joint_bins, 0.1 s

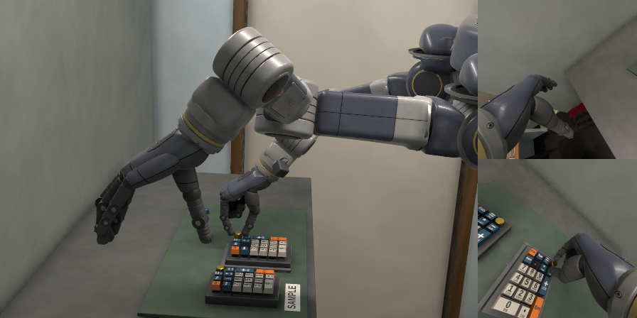R joints 31 68 -96 105 32 -81 77, 485 -56 59, 0 0 -100, 100 3 0, 5, tips 15 32 124, 15 61 126, 6 44 69, -10 41 61, -21 40 56. L joints 5 96 70 75 -53 -101 -70, 522 481 287, 0 0 -100, -100 0 0, 96, tips 15 12 123, 21 -106 124, 4 -106 125, -13 -107 122, -28 -104 102. Torso joints 585. Base. Camera 344 1189 607, 11 -95 -30, -99 -12 2

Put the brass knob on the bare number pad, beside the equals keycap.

129 128 129 128 128 127 129 27 128 128 128 128 129 128 128 128 128 128 128 128 128 128 128 128 128 128 128 128 128 128 255 128 128 128 128 128 128 128 128 128 128 128 128 128 128 128 128 128 128 128
